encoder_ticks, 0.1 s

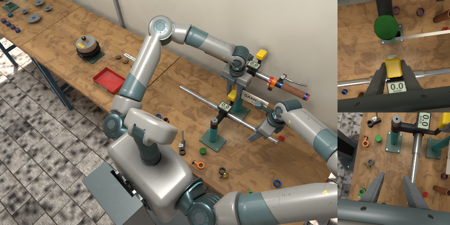R joints 133 42 -124 121 -54 58 -36, 488 -145 259, -4 30 -95, 99 12 0, 51. L joints 121 19 -117 96 -63 73 73, 606 65 237, 2 0 -100, 13 -99 1, 37. Torso joints 714. Base. Camera -110 -372 1279, 34 47 -82, 73 -68 -9
3556,2529,634,3426,1431,2708,1642,51,3423,2267,720,3138,1335,2877,2882,37,714,0,0,2048

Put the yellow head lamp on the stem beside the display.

3556,2529,634,3426,1431,2708,1642,51,3420,2266,720,3139,1336,2876,2883,27,714,0,0,2048
